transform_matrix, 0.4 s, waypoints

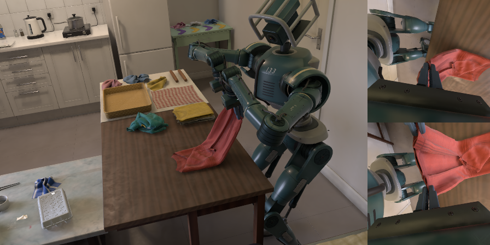R 270 -31 1019, -24 18 -95, 97 0 -24, 4. L 277 101 1014, -23 -16 -96, 97 0 -23, 5. Base. Camera 743 1226 1656, -17 -86 -48, -97 24 -9
right matrix: 0.045 0.970 -0.240 0.270 0.984 -0.001 0.178 -0.031 0.172 -0.244 -0.954 1.019; gripper: 0.004
left matrix: -0.034 0.973 -0.230 0.277 0.987 -0.004 -0.161 0.101 -0.158 -0.232 -0.960 1.014; gripper: 0.005
base: 0.000 0.000 0.000

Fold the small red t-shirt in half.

right matrix: 0.045 0.970 -0.241 0.271 0.984 -0.001 0.178 -0.031 0.172 -0.245 -0.954 1.024; gripper: 0.006
left matrix: -0.033 0.973 -0.229 0.277 0.987 -0.004 -0.161 0.100 -0.157 -0.232 -0.960 1.019; gripper: 0.007
